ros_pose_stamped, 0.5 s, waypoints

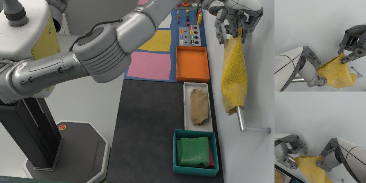R 784 -74 562, 8 -5 -100, 100 -2 8, 0, tips 17 42 134, 18 59 135, 7 48 68, -11 46 61. L 791 -17 494, 5 -85 -53, -100 -2 -7, 31, tips 13 -17 134, 16 -83 135, 6 -47 80, -11 -43 72. Base. Camera 525 -720 1036, -5 64 -77, 100 7 0
right_pose: {position: {x: 0.7838, y: -0.0741, z: 0.5615}, orientation: {x: 0.713, y: 0.700, z: 0.012, w: 0.047}}
right_gripper: {position: 0.0000}
right_thumb: {thumb_x: 0.0171, thumb_y: 0.0417, thumb_z: 0.1340}
right_index: {index_x: 0.0175, index_y: 0.0592, index_z: 0.1351}
right_middle: {middle_x: 0.0073, middle_y: 0.0482, middle_z: 0.0676}
right_ring: {ring_x: -0.0110, ring_y: 0.0461, ring_z: 0.0605}
left_pose: {position: {x: 0.7911, y: -0.0169, z: 0.4945}, orientation: {x: 0.613, y: -0.622, z: 0.368, w: 0.319}}
left_gripper: {position: 0.0313}
left_thumb: {thumb_x: 0.0131, thumb_y: -0.0173, thumb_z: 0.1340}
left_index: {index_x: 0.0164, index_y: -0.0828, index_z: 0.1355}
left_middle: {middle_x: 0.0064, middle_y: -0.0467, middle_z: 0.0804}
left_ring: {ring_x: -0.0108, ring_y: -0.0435, ring_z: 0.0718}
base: {forward: 0.0000, left: 0.0000, turn_left: 0.000}

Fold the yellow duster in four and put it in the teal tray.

right_pose: {position: {x: 0.7837, y: -0.0739, z: 0.5616}, orientation: {x: 0.712, y: 0.700, z: 0.012, w: 0.047}}
right_thumb: {thumb_x: 0.0180, thumb_y: 0.0573, thumb_z: 0.1280}
right_index: {index_x: 0.0203, index_y: 0.0431, index_z: 0.1285}
right_middle: {middle_x: 0.0072, middle_y: 0.0482, middle_z: 0.0674}
right_ring: {ring_x: -0.0110, ring_y: 0.0457, ring_z: 0.0604}
left_pose: {position: {x: 0.7919, y: -0.0243, z: 0.4901}, orientation: {x: 0.613, y: -0.622, z: 0.368, w: 0.318}}
left_gripper: {position: 0.0306}
left_thumb: {thumb_x: 0.0130, thumb_y: -0.0178, thumb_z: 0.1340}
left_index: {index_x: 0.0162, index_y: -0.0830, index_z: 0.1355}
left_middle: {middle_x: 0.0068, middle_y: -0.0468, middle_z: 0.0807}
left_ring: {ring_x: -0.0108, ring_y: -0.0438, ring_z: 0.0718}
base: {forward: 0.0002, left: -0.0001, turn_left: 0.000}
